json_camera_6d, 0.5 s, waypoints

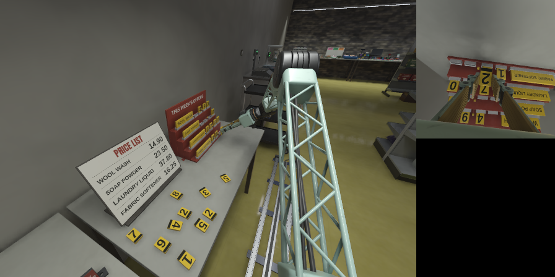R 126 -73 1219, -72 33 61, -44 45 -77, 37. Base. Head -23 32. Camera 689, 0 -85 -53
{"arm": {"position": [0.126, -0.073, 1.219], "rotation": [0.533, 0.826, 0.182, -0.441, 0.455, -0.774], "gripper": 0.037}, "base": [0.000, 0.000, 0.000], "head": [-0.403, 0.557]}

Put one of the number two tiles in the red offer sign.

{"arm": {"position": [0.119, -0.097, 1.294], "rotation": [0.386, 0.873, 0.297, -0.460, 0.461, -0.759], "gripper": 0.036}, "base": [0.000, 0.000, 0.000], "head": [-0.402, 0.557]}
